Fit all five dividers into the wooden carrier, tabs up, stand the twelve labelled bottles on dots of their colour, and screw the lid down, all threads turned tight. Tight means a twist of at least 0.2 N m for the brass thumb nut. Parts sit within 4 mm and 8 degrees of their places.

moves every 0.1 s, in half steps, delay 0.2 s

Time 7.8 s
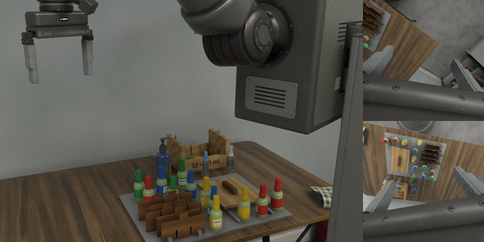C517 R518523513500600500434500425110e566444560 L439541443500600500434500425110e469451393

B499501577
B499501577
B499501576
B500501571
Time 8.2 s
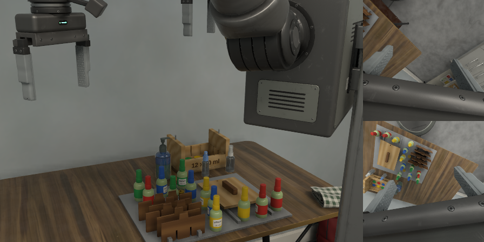C517 R510523498500600500452500412110e546444554 L449541412500600500452500412110e488452370

B500501562
B499501552
L500498506 B499501542
B499501531
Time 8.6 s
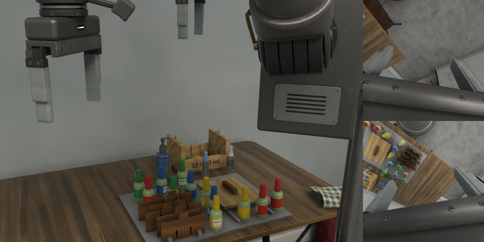C517 R504523482500600500471500404110e528444545 L462541385500600500471500404110e510452352

R502500504 B500501518
hold
R498500504 L496500504
hold
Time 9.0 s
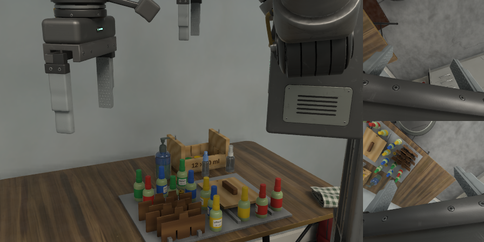C517 R504523476500600500479500402110e520444539 L469541376500600500479500402110e521452346

hold
hold
hold
hold
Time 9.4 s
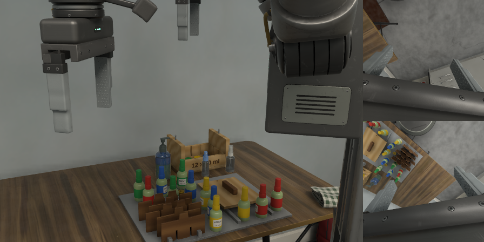C517 R504523477500600500479500402110e520444539 L468541377500600500479500402110e521451346

hold
hold
hold
R498514508500508500460 B500500500
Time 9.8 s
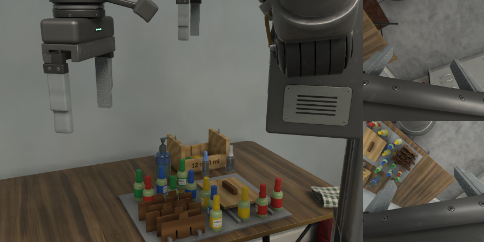C517 R504523476500600500479500402110e521444539 L468541377500600500479500402110e521451346

R497532516500518500460
R493550526500530500460
R489562534500538500460
R489568536500540500460
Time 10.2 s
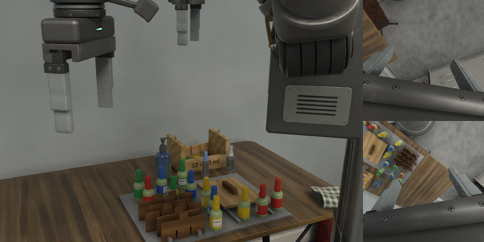C517 R503527479500600500470500404085e519446540 L469541377500600500479500402110e521451346

R491570536500540500460
R491570536500540500471
R491568536500542500500
R491568534500542500500
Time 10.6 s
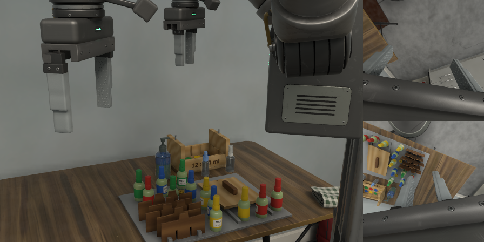C517 R501541486500600500444500417027e511454546 L468541377500600500479500402110e521451346

R491568536500542500500
R489570536500540500500e475544523
R489570536500540500500
R491568536500540500500
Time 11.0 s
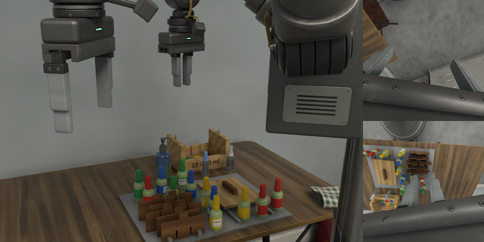C517 R499556493500600500422500437020e504464552 L468541377500600500479500402110e521451346

R491568536500540502500
R491570536500540502500
R489568534500540500500
R489570536500542500500
